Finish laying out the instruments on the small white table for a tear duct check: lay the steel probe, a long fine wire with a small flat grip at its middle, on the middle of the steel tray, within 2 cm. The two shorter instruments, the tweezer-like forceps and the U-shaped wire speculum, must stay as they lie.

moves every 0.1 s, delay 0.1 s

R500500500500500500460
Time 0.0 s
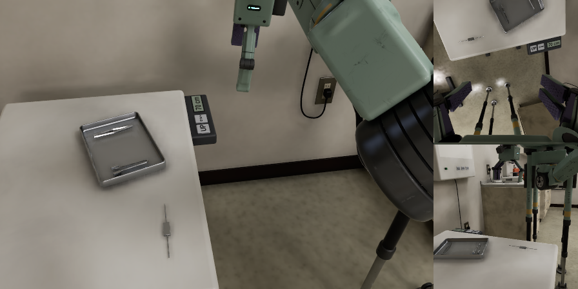C541 R512580392493599508506493600120e545549306

R495503495500496501460
R488508488501491502460
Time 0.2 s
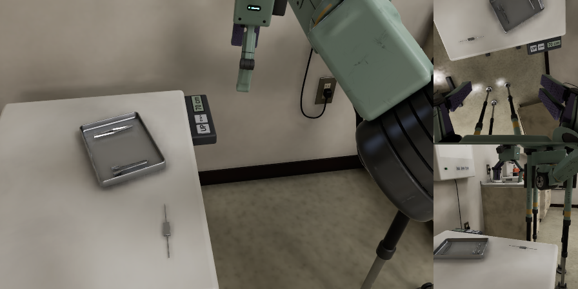C541 R512581392493599508506493600118e545549306

R482513482502484504460
R478516478502479507460e520504482
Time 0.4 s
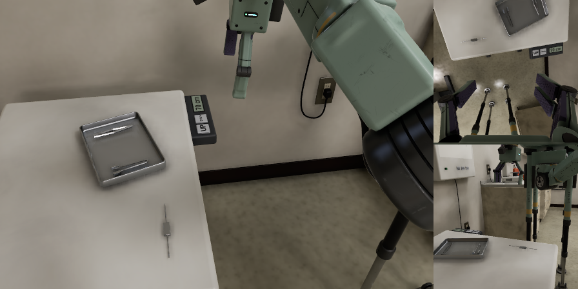C541 R509583389491599508498492600103e546550305

R478516478503476510460e523501483
R480515481503477512460e522501485
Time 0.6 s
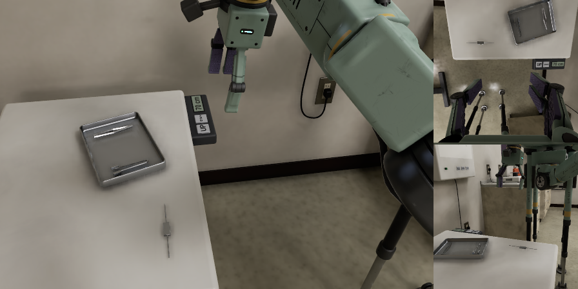C541 R504586384483598507481490598085e550551301

R481516482504477512460e515510486
R481518481504475511460e508519486
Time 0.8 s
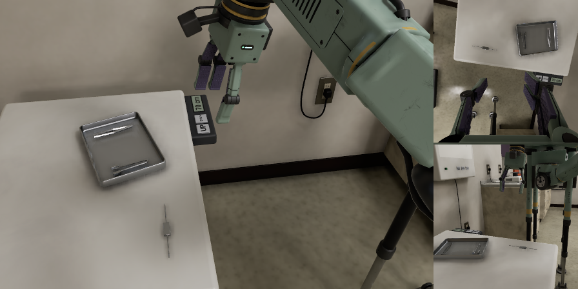C541 R500589380474596506466485593067e554552298

R481520481506474508467
R481521482507472505500
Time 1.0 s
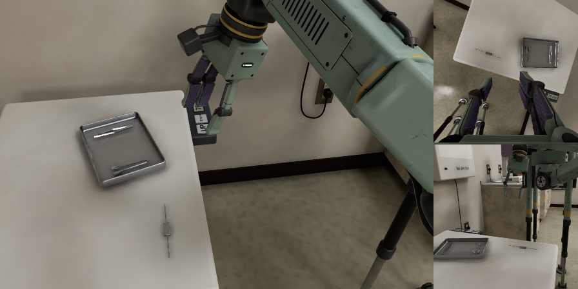C541 R497593376466594504451479585049e556555295

R481523481508470500500
R483523482508471496500e500504499
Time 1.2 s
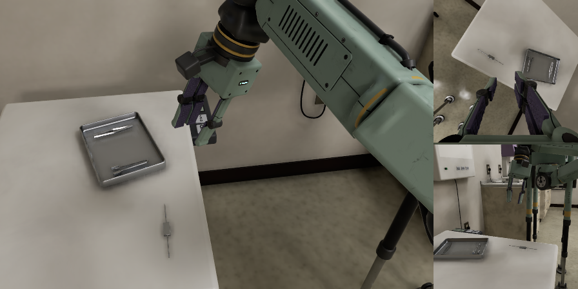C541 R492598372463593501435473571031e558558293

R484524483508472493500e497503501
R486524485507473491500
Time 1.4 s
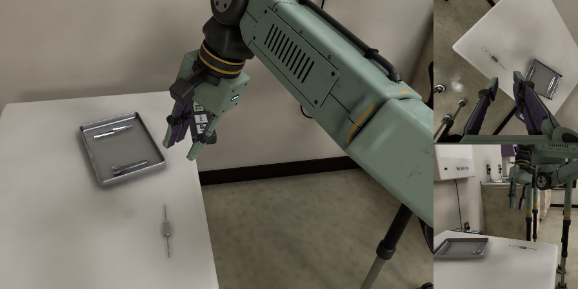C541 R489603368467594500421472554029e558559293

R487526486507474490500
R487528486506474490500
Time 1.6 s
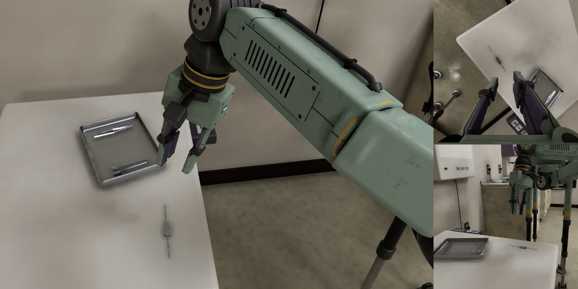C541 R486608365474596499410476536029e556560293

R488529487505474489500e488508504
R490532489504475489500e487507506
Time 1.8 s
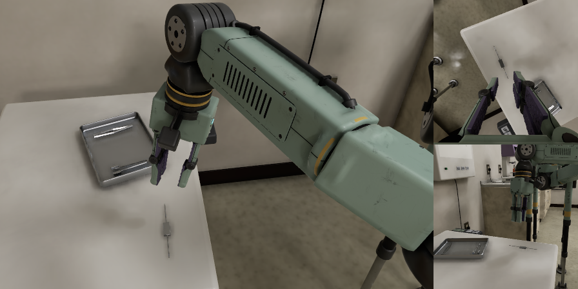C541 R483614362481598499403482517029e554563294

R492533491503477490500
R494532493502481491500
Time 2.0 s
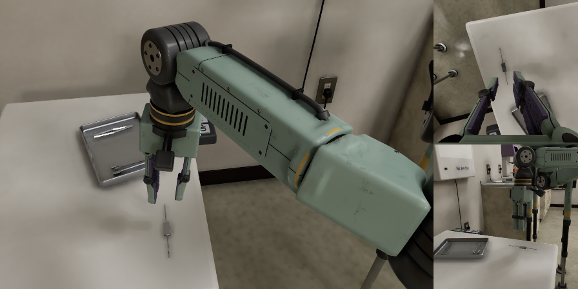C541 R481621360490599499401490499029e551564295

R496528495501487493500
R498522498500494495500
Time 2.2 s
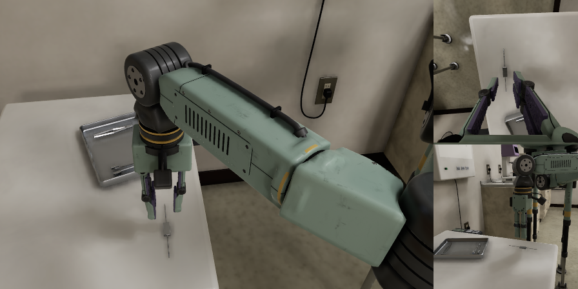C541 R480628358496600500401496486029e549567296

R500514499500498497500
R500506500
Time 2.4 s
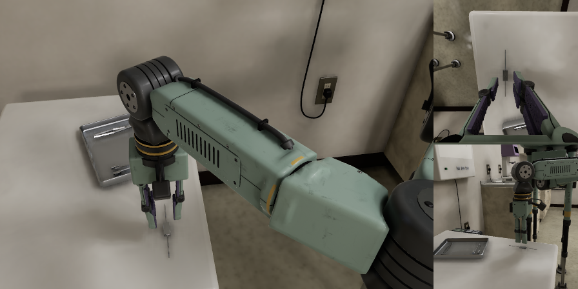C541 R480632358500600500401500483029e547570296

hold
hold
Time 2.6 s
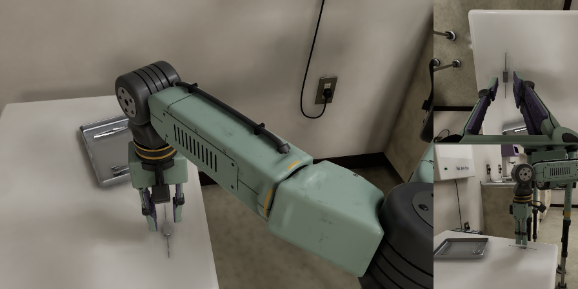C541 R480633358500600500401500483029e546571296

R500501500
R500507500e500500500
R500513500
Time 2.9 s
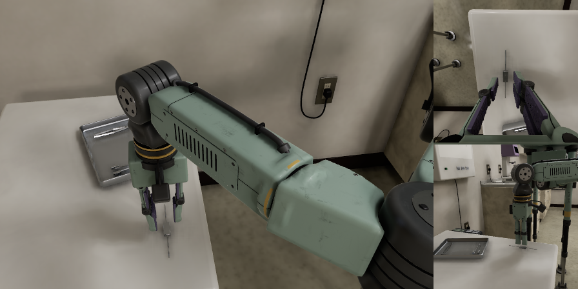C541 R480633358500600500401500483029e546571296

R500514500500501500500
R500513500
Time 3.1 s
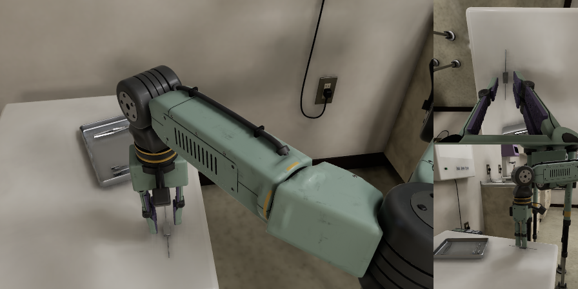C541 R480636358500600500401500483029e546571296

R500509501
R500506500
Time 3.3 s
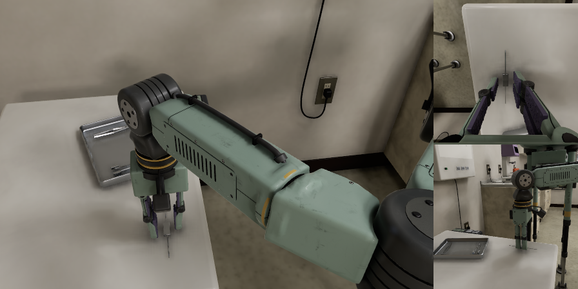C541 R480638358500600500401500484029e546573296

R500503500
hold
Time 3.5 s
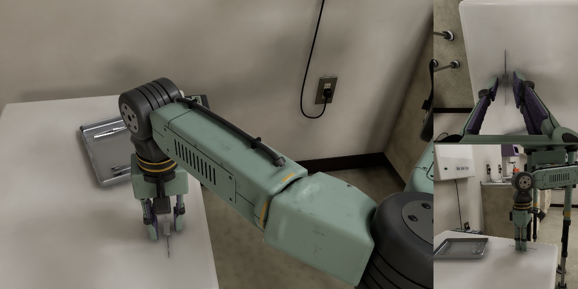C541 R480640358500600500401500484029e546574296

hold
R500500500500500500490
R500500500500500500470
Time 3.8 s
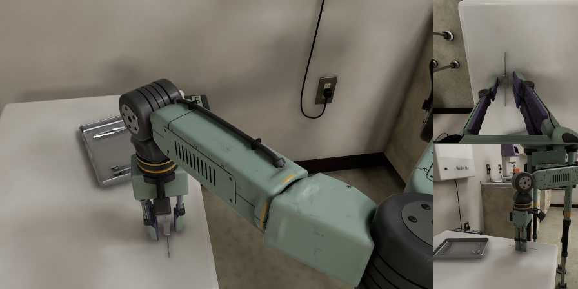C541 R480640358500600500401500484029e546574296

hold
hold
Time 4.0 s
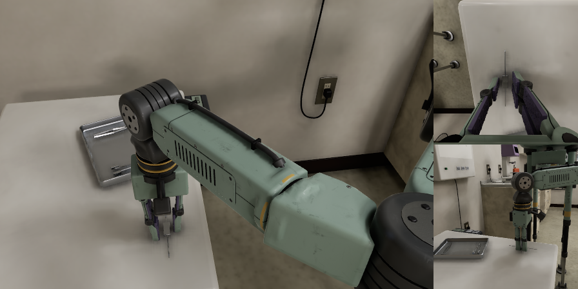C541 R480640358500600500401500484021e546574296

hold
hold
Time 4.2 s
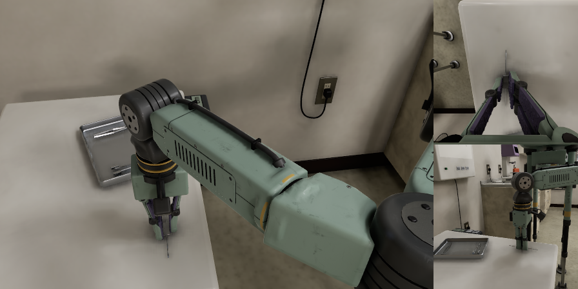C541 R480640358500600500401500484012e546574296

hold
hold
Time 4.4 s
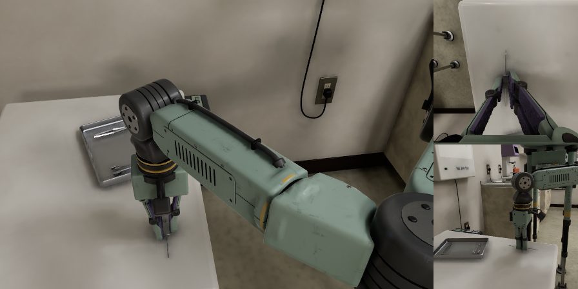C541 R480640358500600500401500484011e546574296

R500495500
R500486501
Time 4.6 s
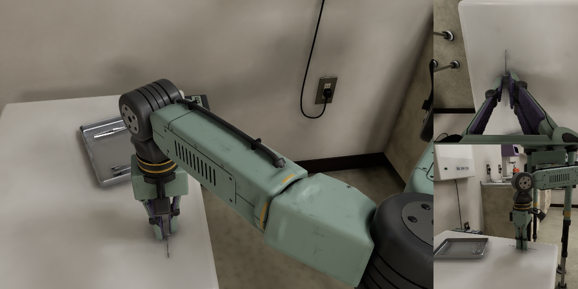C541 R480640358500600500401500484011e546574296

R498476504500502503500e502485502
R494469510499507507500
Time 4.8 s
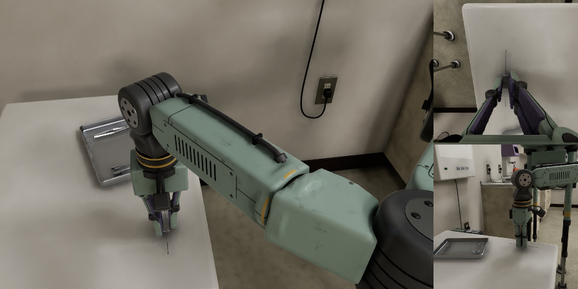C541 R480636358500600500401500484011e546573296

R490470516499512511500
R486475523498515514500
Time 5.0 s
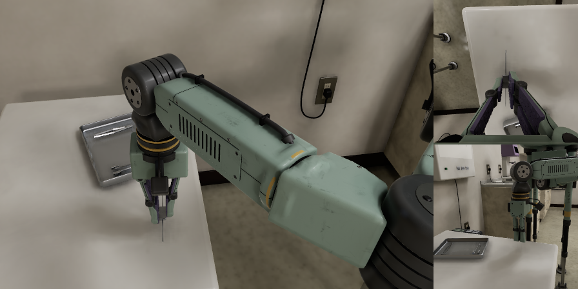C541 R478629361493600499401493490011e546569297

R484483526498516515500
R484489528498517516500e494495506
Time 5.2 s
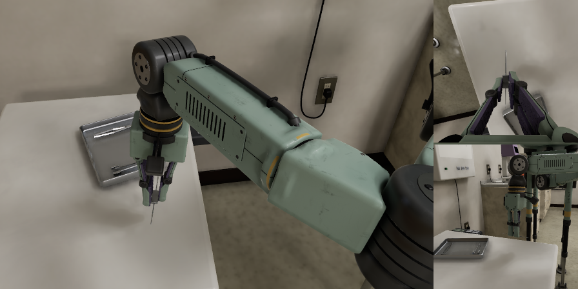C541 R475625366483599499401483502011e546567298

R483492528498517515500e494495506
R482494530497519515500
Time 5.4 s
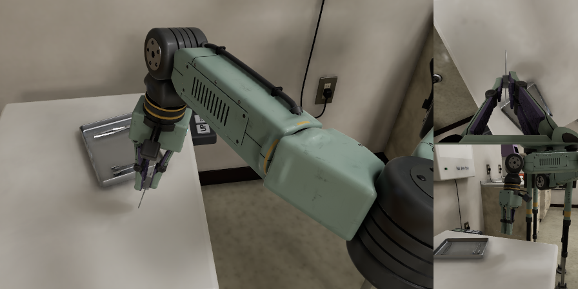C541 R472623372472596500405472514011e544566299

R480496534495522512500
R478497540494526508500
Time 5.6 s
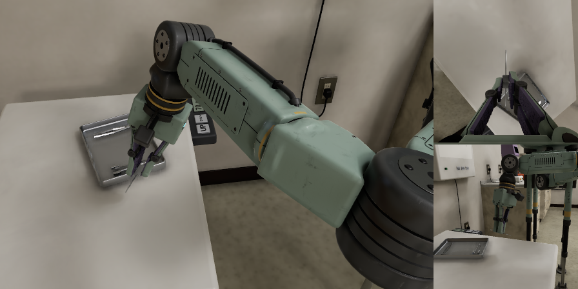C541 R468622378463593502411464528011e542565301

R477499543493527502500e470500530
R479501539492525496500e469498535
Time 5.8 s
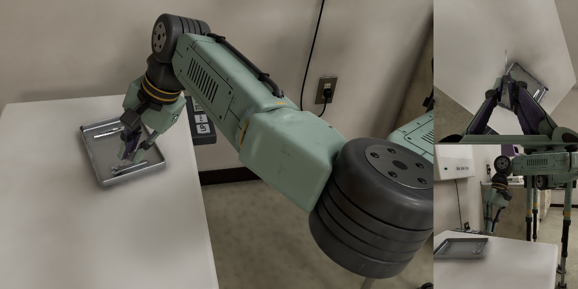C541 R463621387460591505420462547011e537566305

R481502535492523491500e468500540
R483504532493520488500e470503541
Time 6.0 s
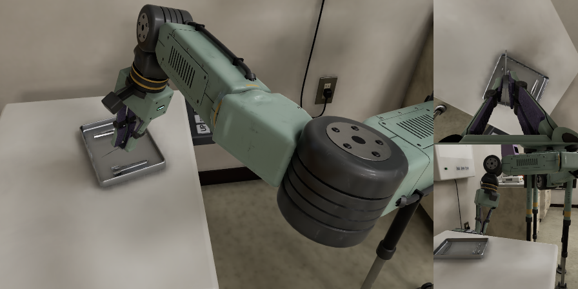C541 R458621395465594506429469563011e530566313

R485506529494517487500
R486507527494516487500
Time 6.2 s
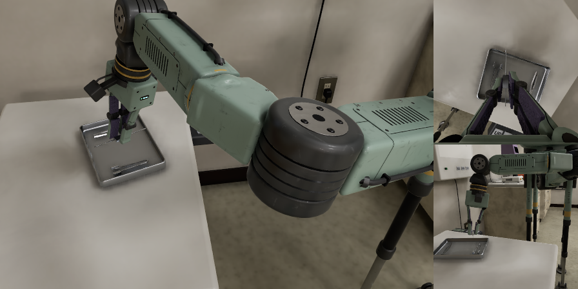C541 R455622401475597506436479574011e523566322

R488511524494515487500
R490516520495513488500
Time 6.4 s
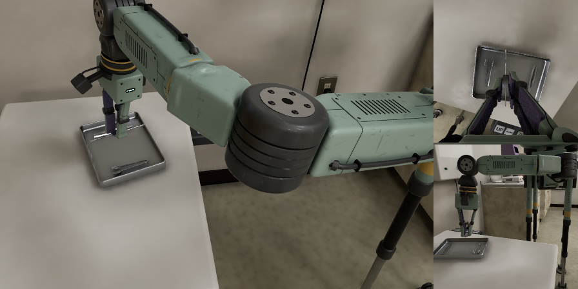C541 R452624407486599504443489581011e518568331

R494518514496510491500
R497518507498507494500
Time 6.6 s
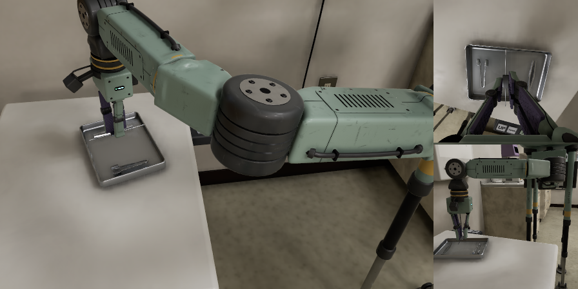C541 R450628411495600501450496586011e513571340

R499513502499505496500
hold
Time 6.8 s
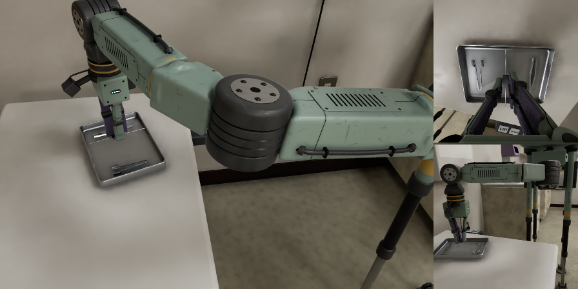C541 R449631412499600500453499589011e511573345

R500502500
R500500500
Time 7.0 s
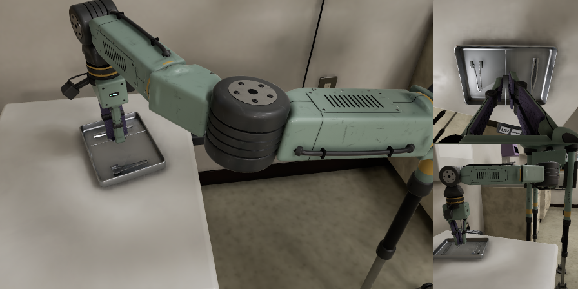C541 R449632412500600500455500589011e511575346

hold
R501502501
R502507501e501500498
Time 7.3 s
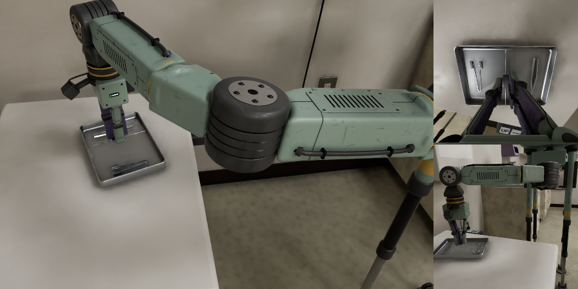C541 R449632412500600500455500589011e511575345

R502512501e500502499
R501513501
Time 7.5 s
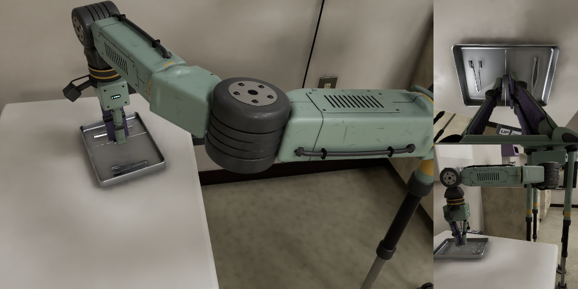C541 R450634412500600500455500589011e511575345

R501512500
R500509500
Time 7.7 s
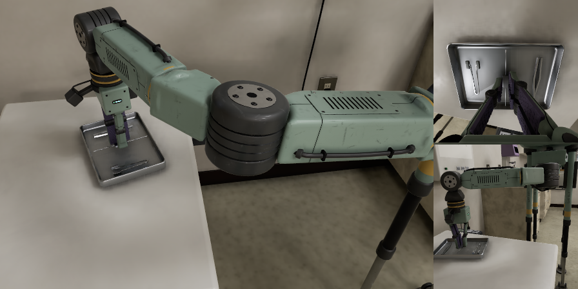C541 R450637412500600500455500589011e511576345

R500505500
R500502500
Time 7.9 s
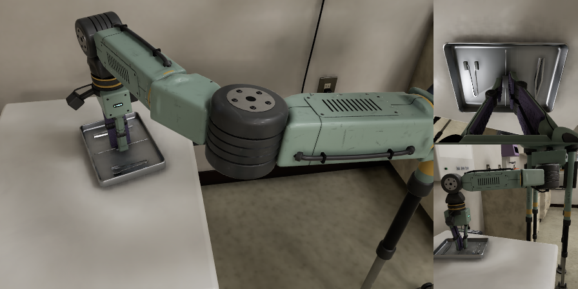C541 R450638412500600500455500589011e511577345

hold
hold
hold
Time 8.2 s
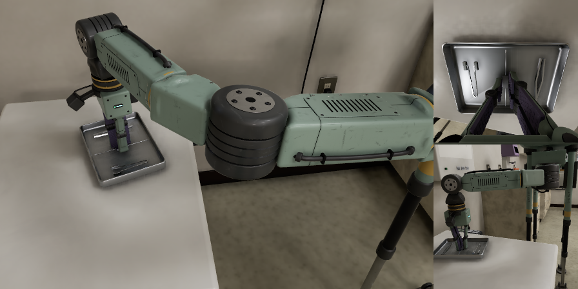C541 R450639412500600500455500589011e511577345

R500500500500500500510
R500500500500500500505
hold
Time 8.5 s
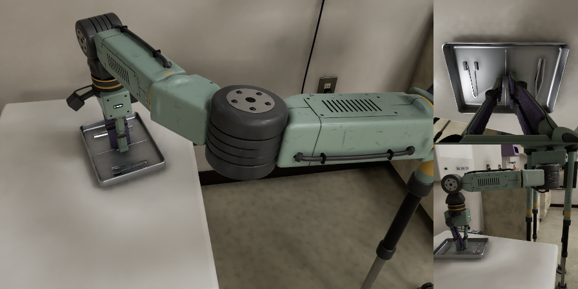C541 R450639412500600500455500589011e511577345

hold
R500496500
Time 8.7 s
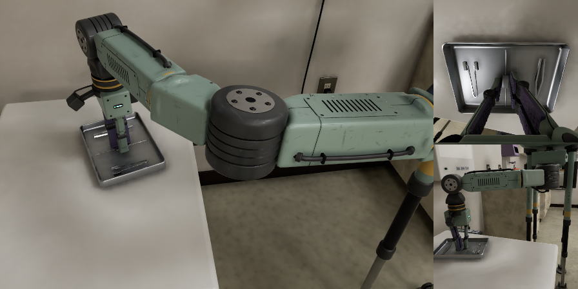C541 R450639412500600500455500589016e511577345

R500487500
R501475500501500503514
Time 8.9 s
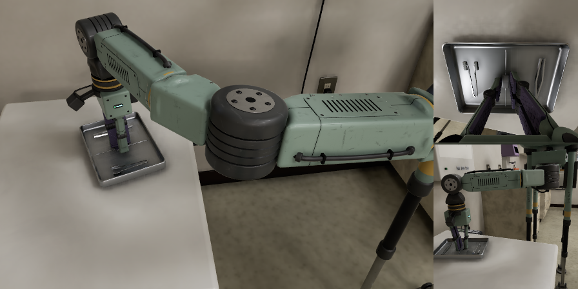C541 R450638412500600500455500589016e511577345

R503463499502500509500e509478483
R506457498504500514540e514472473
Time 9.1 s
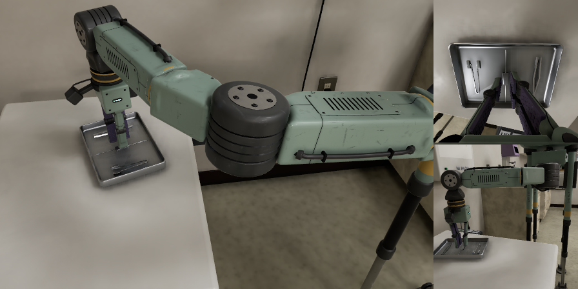C541 R450634412499600500455499589016e511575344

R509460497505500516540e517475469
R511466497505500516540e519481467
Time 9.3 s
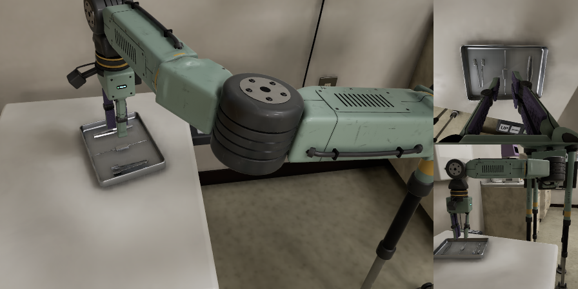C541 R451624412488599503455492589027e514569339

R514468496505500517540e520483468
R517470495505500515540e521484469
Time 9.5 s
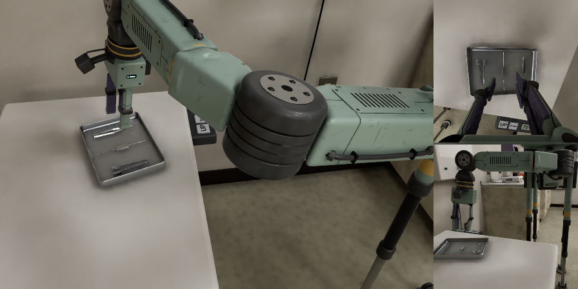C541 R454617411476597507457483589044e518565332

R519474494504500512540e520487473
R514483495503500508540e515491482
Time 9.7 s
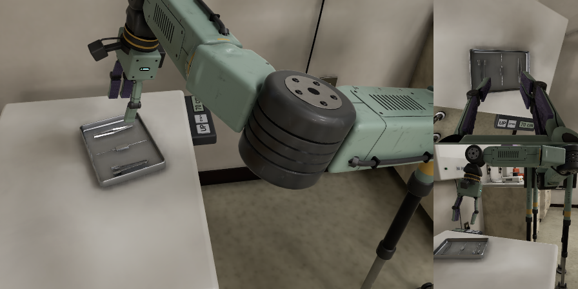C541 R457610410465593510459475588062e523561325

R507492498501501504540
R502499500500501500540
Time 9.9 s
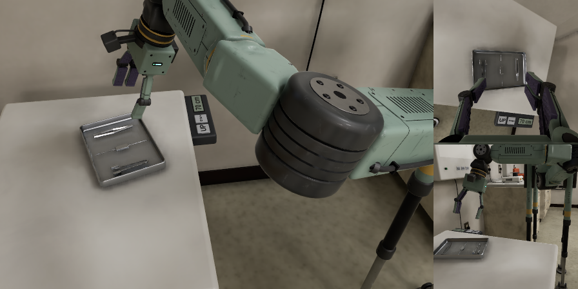C541 R461606409458590512461470587080e526559321

R500501500500500499500
hold
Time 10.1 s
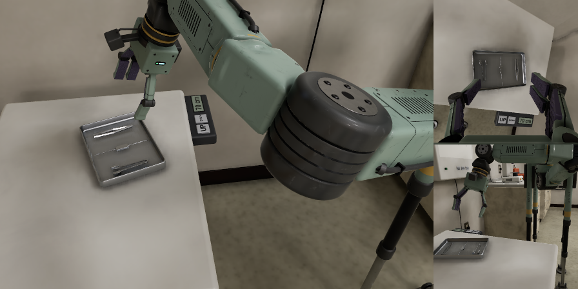C541 R461606409458590512462470587098e527559321

hold
hold
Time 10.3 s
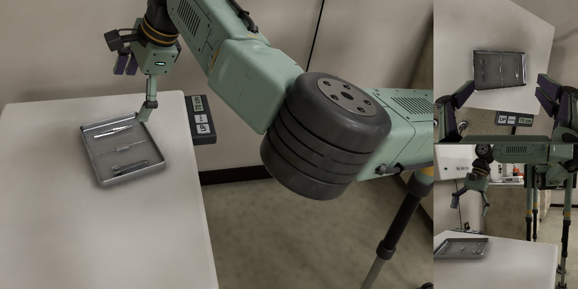C541 R461606409458590512461470587115e527559321

hold
hold
